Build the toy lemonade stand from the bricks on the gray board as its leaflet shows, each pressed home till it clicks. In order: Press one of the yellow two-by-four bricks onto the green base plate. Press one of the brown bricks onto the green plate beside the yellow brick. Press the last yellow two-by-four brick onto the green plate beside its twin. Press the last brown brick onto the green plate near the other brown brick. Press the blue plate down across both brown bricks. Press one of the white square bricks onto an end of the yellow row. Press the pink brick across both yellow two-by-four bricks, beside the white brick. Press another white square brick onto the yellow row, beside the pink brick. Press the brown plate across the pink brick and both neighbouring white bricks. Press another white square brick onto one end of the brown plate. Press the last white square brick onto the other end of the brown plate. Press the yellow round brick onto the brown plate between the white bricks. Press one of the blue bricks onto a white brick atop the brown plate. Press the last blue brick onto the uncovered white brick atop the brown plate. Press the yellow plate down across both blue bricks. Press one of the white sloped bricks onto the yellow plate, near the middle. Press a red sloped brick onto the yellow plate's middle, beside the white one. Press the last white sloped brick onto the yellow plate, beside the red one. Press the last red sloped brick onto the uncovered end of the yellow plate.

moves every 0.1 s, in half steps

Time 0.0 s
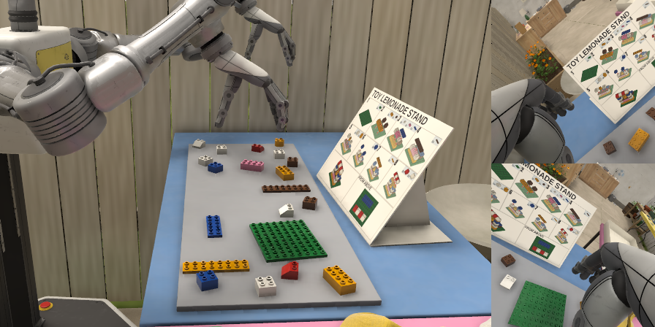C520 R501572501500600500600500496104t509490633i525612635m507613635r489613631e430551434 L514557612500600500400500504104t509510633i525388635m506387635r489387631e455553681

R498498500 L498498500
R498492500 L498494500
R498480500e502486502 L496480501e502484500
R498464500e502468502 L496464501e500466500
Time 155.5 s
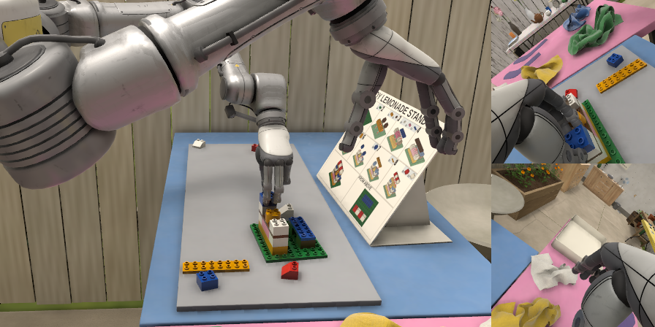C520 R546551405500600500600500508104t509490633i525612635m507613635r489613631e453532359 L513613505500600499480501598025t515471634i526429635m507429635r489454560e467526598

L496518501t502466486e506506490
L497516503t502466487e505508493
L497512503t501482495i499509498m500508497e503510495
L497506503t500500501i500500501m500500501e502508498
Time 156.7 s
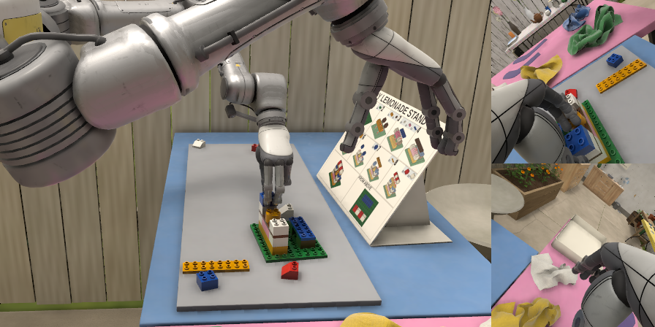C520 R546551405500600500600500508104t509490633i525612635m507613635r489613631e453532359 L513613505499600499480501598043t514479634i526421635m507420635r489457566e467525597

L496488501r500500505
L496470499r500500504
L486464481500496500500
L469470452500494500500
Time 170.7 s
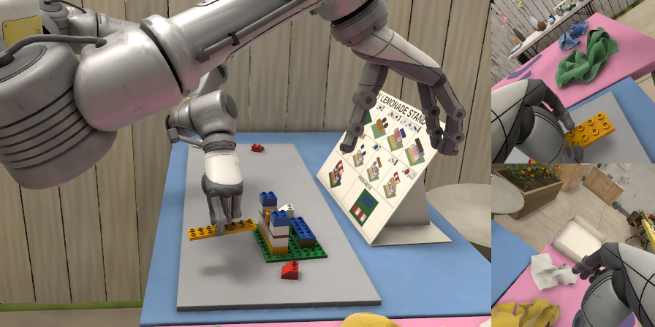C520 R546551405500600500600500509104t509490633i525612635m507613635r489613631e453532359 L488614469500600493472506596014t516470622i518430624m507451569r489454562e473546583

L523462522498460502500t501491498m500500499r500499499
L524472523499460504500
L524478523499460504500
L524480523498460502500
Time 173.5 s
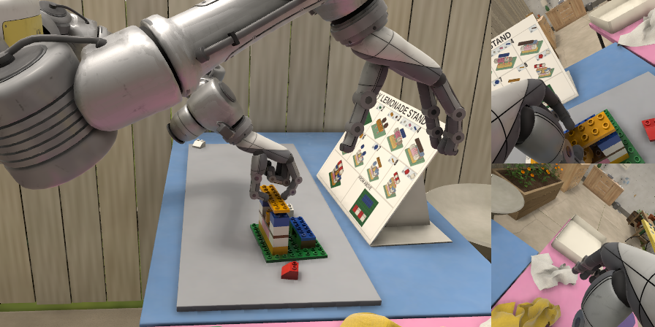C520 R546551405500600500600500508104t509490633i525612635m507613635r489613631e453532359 L515610491509599489402506480014t516470622i518429624m507451568r489453560e469565579

L498508500502500500500t500491498
L498506502t500492498
L498504502t500492498
Lt500491497
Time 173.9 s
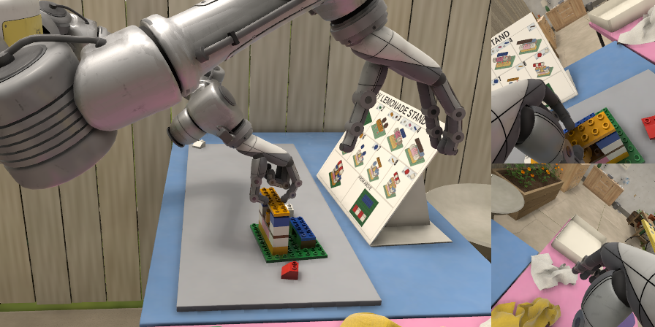C520 R546551405500600500600500508104t509490633i525612635m507613635r489613631e453532359 L515611491509599490402507480014t516470623i518430624m507451568r489453560e469566579

L498502502t500491497
Lt500491497
Lt500491498
Lt500494498i501506498
Lt500498499i500502499
Lt500501500i500499500
hold
Lt500501500i500498500
Lt500502500
Lt499504500i499496500
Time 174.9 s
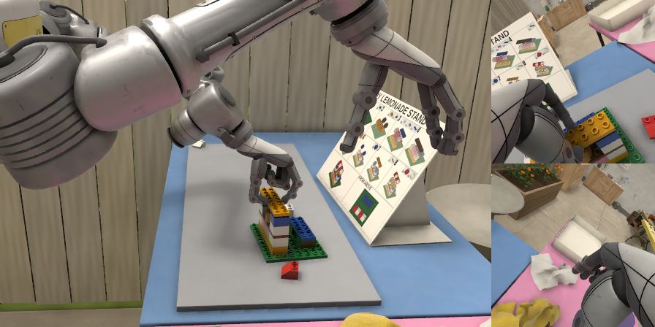C520 R546551405500600500600500509104t509490633i525612635m507613635r489613631e453532359 L515612491509599490402507480016t516472622i518428624m507451568r489453560e469566579

Lt499506500i499494500m500501503r500501503
Lt499503500i499496500m500501507r500503506
Li500498500m500502508r500503507
L496494501m500500507r500502507
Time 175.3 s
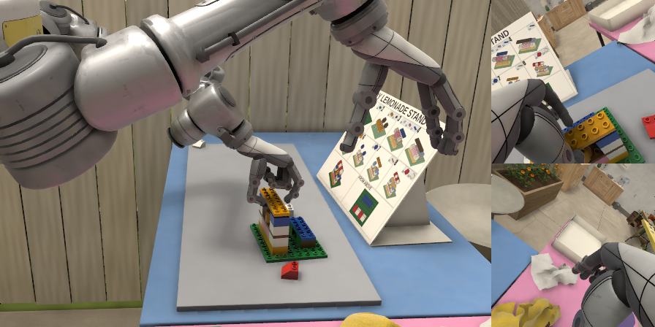C520 R546551405500600500600500509104t509490633i525612635m507613635r489613631e453532359 L515612491509599490402507480022t515476622i517423624m507453575r489456565e469566579

L496484501m500500505r500501505e506486499
L498478502t500498500i500502500m500500504r500500504
L499484506505500503500t501495500i501506500m500500502
L498492509508500508500t501492500i501509500
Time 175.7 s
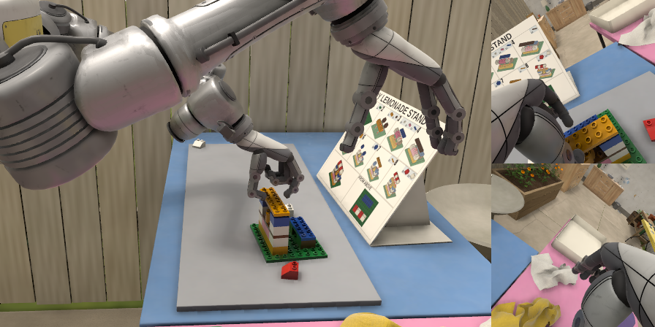C520 R546551405500600500600500509104t509490633i525612635m507613635r489613631e453532359 L515609491509599490402507480020t515475622i517424624m507453580r489457571e470563579

L498498511510500510500t502490500i501510500
L499498513510498510500t502489500i501505500
L498498511508498507500t501495500i501505500
L499498506507500505500t500499500i500502500
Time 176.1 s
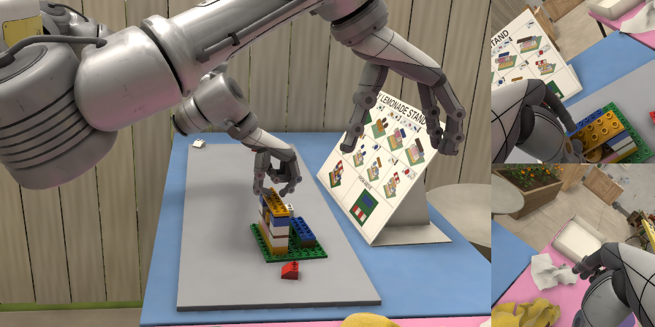C520 R546551405500600500600500508104t509490633i525612635m507613635r489613631e453532359 L515609494501600498402501479003t518462622i519434624m507453580r489456571e471561577

Lt500496499i500507498m500500499r500500499
Lt500499500i500502500m499500500r500501500
Lt500497499i500503499m499500500r500500499
Lt500492498i501508497m500500498r500500498
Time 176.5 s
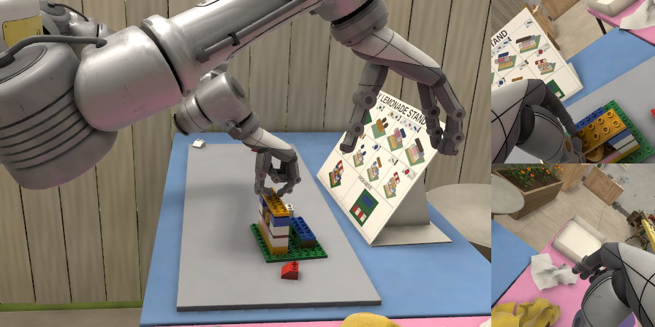C520 R546551405500600500600500509104t509490633i525612635m507613635r489613631e453532359 L515609494500600500402500479000t518461622i519438624m506453580r489457571e472560577

Lt500498500i500503500m500500501r500499500
Lt500498501i500503501r500500501
Lt500498502i500502502
L497502503i500504500
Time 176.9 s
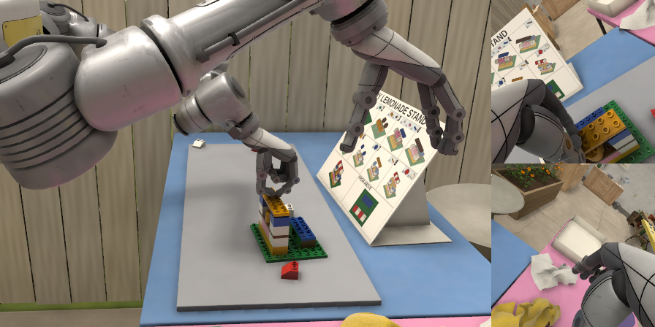C520 R546551405500600500600500509104t509490633i525612635m507613635r489613631e453532359 L515609494500600500402500479000t518457622i519442624m506454580r489457571e472560577

L497508503t500495498i501506497m500499500
L498518502t501486493i503515491m500500497r500500497
L498528500t501490496i502510495m500500496
L496538501t502484493i503515492r500500497
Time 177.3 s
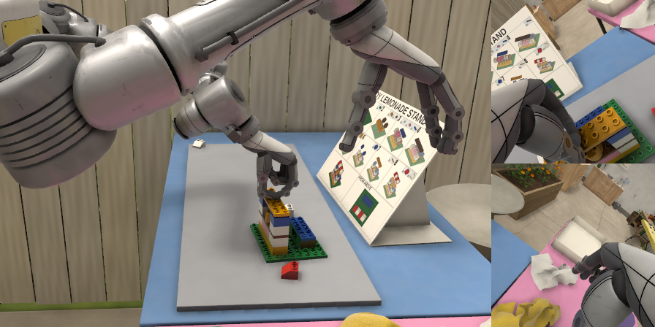C520 R546551406500600500600500509104t509490633i525612635m507613635r489613631e453532359 L515610494501600500402501479000t519455621i520444622m507453577r489457569e471562577

L496548501t503477489i505522486m500500497r500500497
L496550501t503477490m500500497r500500497e493522497
L496552501t502477491i504521488m500500497r500500497e495518497
Lt502477491m500500497r500499497
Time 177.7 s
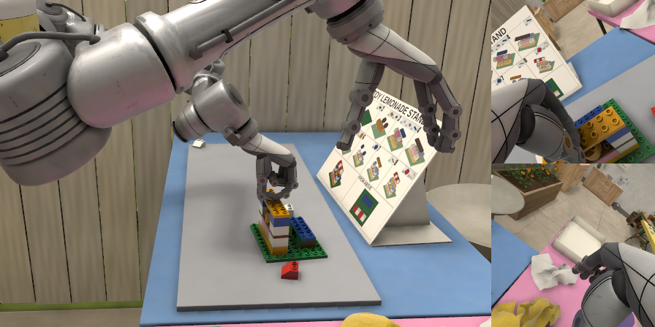C520 R545551406500600500600500509104t509490633i525612635m507613635r489613631e454532359 L515611494502600500402502479000t519455619i520445621m507453574r489457565e471562577

L496548501t502477492m500500497r500499497
L496538501t502477492m500500497r500499497
L496518501t502477492m500500497
L496502501t502477491m500499498r500499498
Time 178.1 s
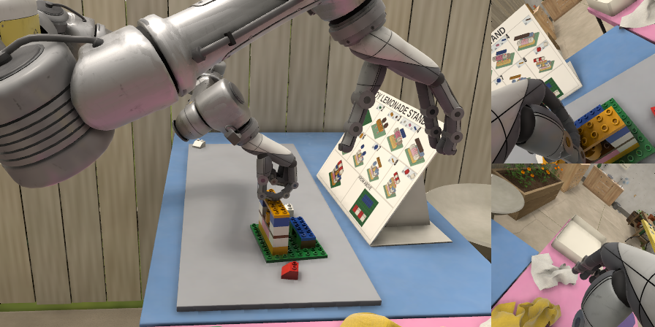C520 R546551405500600500600500508104t509490633i525612635m507613635r489613631e454533359 L515611494501600500402501479000t519454620i520445621m507453570r489455562e471562577

L496484501t502478491i504520488m500499498
L496478499t502479491i504519488m500498499r500498499
Lt502479489i504520486
L494492501t503478489i505521486
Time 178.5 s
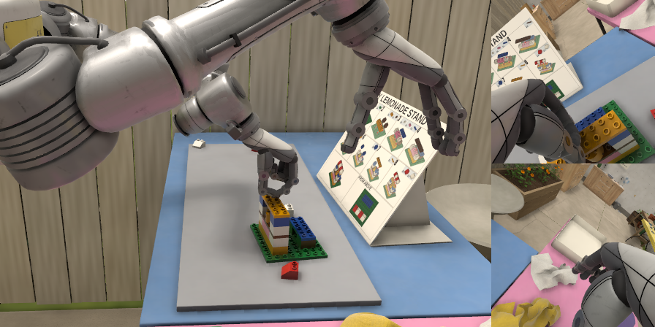C520 R546551405500600500600500508104t509490633i525612635m507613635r489613631e453532359 L515609494500600500402500479000t519454622i520445623m507451568r489453560e472560576

L497496503t503477488i505522485
Lt503477488
Lt503477488
L497496505t502479489i504520486
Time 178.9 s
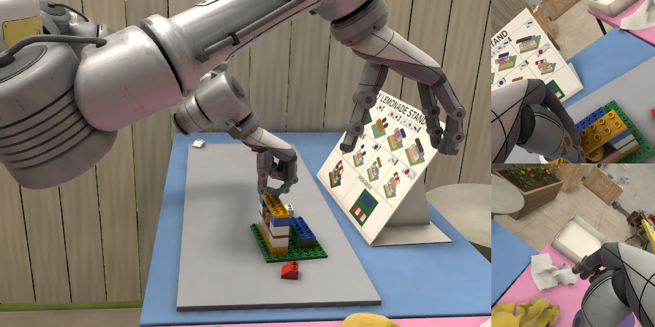C520 R546551405500600500600500508104t509490633i525612635m507613635r489613631e453532359 L515608494500600500402500479000t519454622i520445623m507451568r489453560e472560577

L492486518500498500500t502493495i502507493m500501503r500502503
R497496503 L486480538500494500500t498514500i499486499m500503506r500503507
L476486567500490500500t496525501i497478501m500501510r500501506
L467496591500488500500i497476503r500502507e469504574
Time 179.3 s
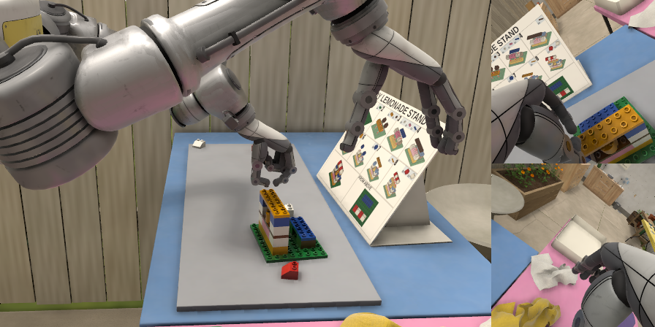C520 R546551405500600500600500509104t509490633i525612635m507613635r489613631e454532359 L512605502500600500403500475006t517466621i519433622m507454574r489456566e470560584

L461504611500484500500i498486501m500499506r500501505e458502589
L459508622500482500500r500501504e447502596
L458510626500480502500e439498597
L456512626500480502500e432496593
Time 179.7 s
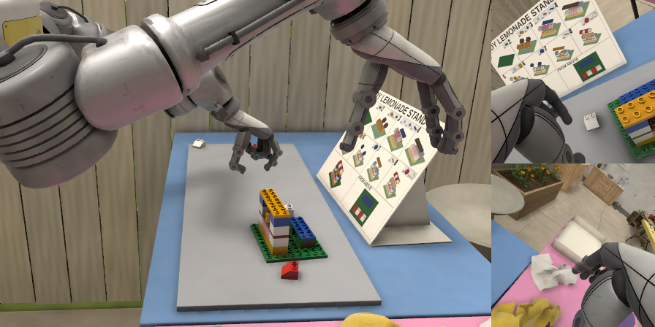C520 R546551406500600500600500509104t509490633i525612635m507613635r489613631e453532359 L504607527501600499407501463027t515479622i517419623m507453580r489457571e458560605

L456512624502482502500i500501500e424492592
L458514624502482502500e419486587
L458514626500482502500t500499500e410480585
L456514626500482502500e405476578
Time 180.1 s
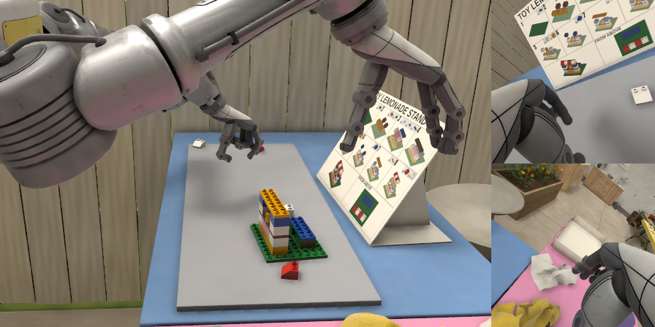C520 R546551405500600500600500509104t509490633i525612635m507613635r489613631e453532359 L495610555500600499413500451027t515479622i517420623m507453580r489457571e439557625

L456514624502480500500e405464570
L458514624502480500500
L458514624500482500500
L457516622500482500500
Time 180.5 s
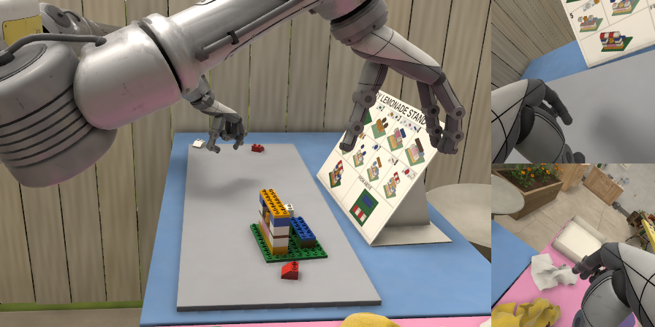C520 R546551406500600500600500509104t509490633i525612635m507613635r489613631e453532359 L487613579500600500420500440026t515478622i517420623m507453580r489457571e416548640

L457516622500482500500
L458516624500482500500e416436527
L458514624502482500500e422434517
L457514622502482500500e430440509
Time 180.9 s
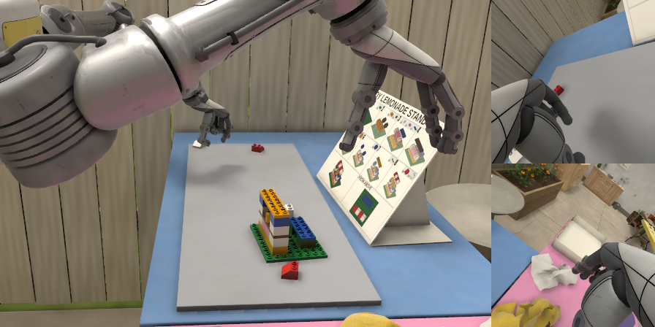C520 R546551406500600500600500509104t509490633i525612635m507613635r489613631e454532359 L478617606500600500429500430026t515478622i517420623m507453580r489457571e396534646

L457516622500482500500e441442503
L457516622500482500500
L457516622500480500500
L458518618502482500500
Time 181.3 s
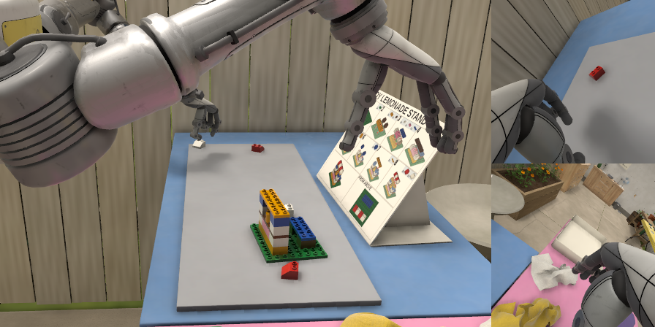C520 R546551406500600500600500509104t509490633i525612635m507613635r489613631e454532359 L469620633500600500439500421026t515478622i517420623m507453580r489457571e384522646

L464516604502484500500
L469516585502486500500
L479516556
L488512529500496500500
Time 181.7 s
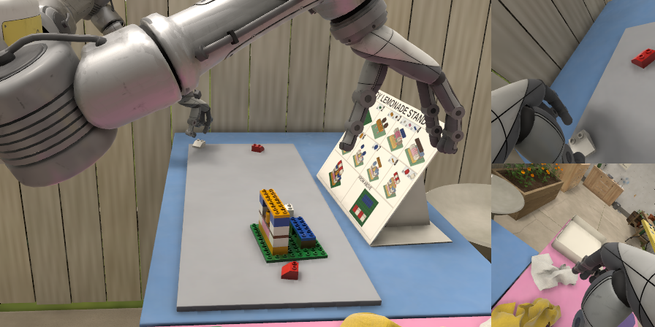C520 R546551406500600500600500508104t509490633i525612635m507613635r489613631e454532359 L462625655500600500448500414026t515478622i517420623m507453580r489457571e380518646

L494506511
hold
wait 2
L498498498
L497498497
